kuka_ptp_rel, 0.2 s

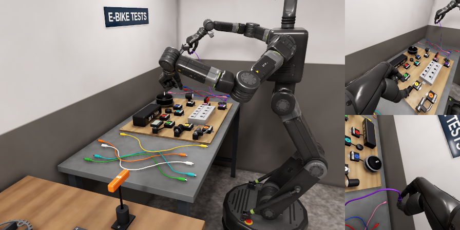R joints 103 55 -94 82 86 -55 -19, 611 -333 1171, 27 -29 -92, 75 66 2, 1, tips 15 35 124, 16 57 126, 6 45 62, -10 43 56, -22 42 50. L joints 41 62 -15 76 107 -92 -14, 439 400 1111, -29 -49 -82, -87 50 1, 10, tips 15 -29 125, 15 -64 126, 6 -44 74, -10 -40 66, -21 -39 60. Torso joints 386. Base. Camera 20 1519 1421, 35 -87 -35, -93 -36 -2

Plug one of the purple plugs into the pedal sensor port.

R: PTP_REL {A1 -0.52, A2 7.27, A3 0.17, A4 10.39, A5 -2.02, A6 -2.58, A7 12.77}
R: GRIP(0.2)
R: SET_thumb({thumb_x 0.5, thumb_y 4.2, thumb_z -1.9})
R: SET_index({index_x 1.5, index_y -4.2, index_z -2.2})
L: PTP_REL {A1 0.08, A2 -0.07, A3 -0.05, A4 -0.17, A5 -0.05, A6 -0.05, A7 -0.10}
L: GRIP(10.3)
